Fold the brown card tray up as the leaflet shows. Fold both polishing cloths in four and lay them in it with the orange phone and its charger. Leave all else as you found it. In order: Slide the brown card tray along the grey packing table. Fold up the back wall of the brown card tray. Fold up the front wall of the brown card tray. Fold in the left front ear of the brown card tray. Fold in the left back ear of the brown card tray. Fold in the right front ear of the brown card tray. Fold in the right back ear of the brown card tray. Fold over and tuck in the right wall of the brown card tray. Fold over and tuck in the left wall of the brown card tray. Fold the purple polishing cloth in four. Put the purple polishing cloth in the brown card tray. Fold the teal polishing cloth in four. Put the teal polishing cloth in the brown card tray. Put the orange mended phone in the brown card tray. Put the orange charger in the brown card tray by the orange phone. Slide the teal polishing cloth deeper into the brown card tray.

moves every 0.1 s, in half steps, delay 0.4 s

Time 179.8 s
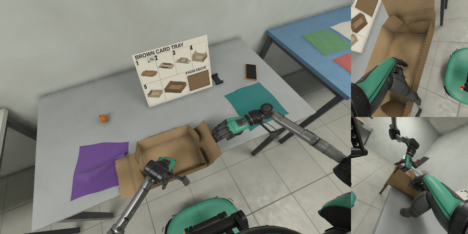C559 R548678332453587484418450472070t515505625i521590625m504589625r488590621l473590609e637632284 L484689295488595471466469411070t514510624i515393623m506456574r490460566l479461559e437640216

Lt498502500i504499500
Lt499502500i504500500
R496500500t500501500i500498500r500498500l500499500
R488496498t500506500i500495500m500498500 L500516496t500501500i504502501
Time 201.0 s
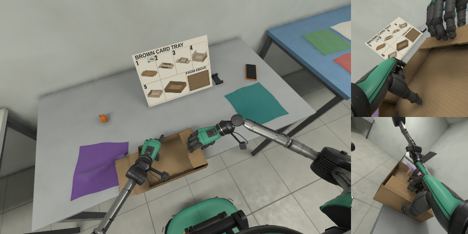C559 R518681322461591487414459470051t515514624i521580626m504579626r487580621l473582609e623636290 L473688328512593535470537412072t518512623i512392622m506456574r490460566l479461559e428630215

L502516494t494502499i506507503
Rm499500499 Lt494501500
Lt493500500i506509504
Lt492500500i506508503
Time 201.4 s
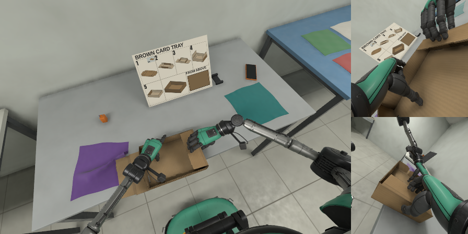C559 R518681322461591487414459470051t515514624i521580626m504579626r487580621l473582609e623636290 L474688327515592535464538415075t518513622i513391622m506456574r490460566l479461559e425624219

Lt492499500i506508503
Lt492498500i506509503
Lt492498500
Rm500499501 Lt491497500i505508503
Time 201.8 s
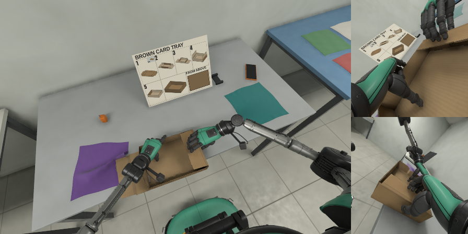C559 R518681322461591487414459470052t515514624i521580626m504580625r487580621l473582609e623636290 L474688328516593535464538415075t518515622i514392623m506456574r490460566l479461559e425623219

Li505509503
Lt492496500i504510503
Li504512503
Lt494496501i504512504
Lt495496501i504513504
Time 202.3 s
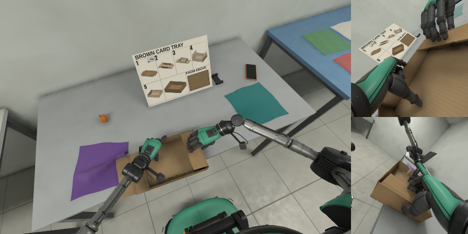C559 R518681322461591487414459470051t515514624i521580626m504580625r487580621l473582609e623636290 L474688328515593534464538415074t513514622i516395624m506456574r490460566l479461559e425623219

Lt495495501
L503518491499504502500t499496501
Lt501496501
Lt502497501i503513503
Lt503497501
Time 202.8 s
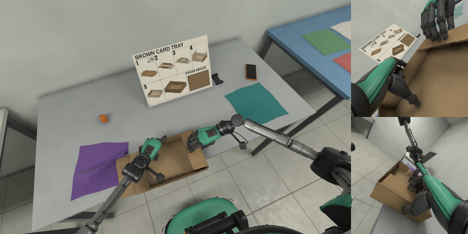C559 R518681322461591487414459470051t515514624i521580626m504580626r487580621l473582609e623636290 L474688328516592535464538415072t510513622i516395624m506456574r490460566l479461559e425623219

Lt503496502i502512503
Rm500500499 Lt505496502
Lt505496502
Lt506496502
